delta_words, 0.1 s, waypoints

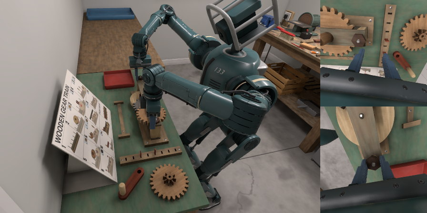R -83 568 944, 1 100 0, -97 1 -25, 29. L -8 536 564, -1 100 0, 9 0 -100, 44. Base. Camera 694, 3 63 77, 100 -4 0

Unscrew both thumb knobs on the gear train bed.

R up 1 tipaway 0 close 11 L right 15 up 9 away 44 tipnear 1 cw 18 B500500500
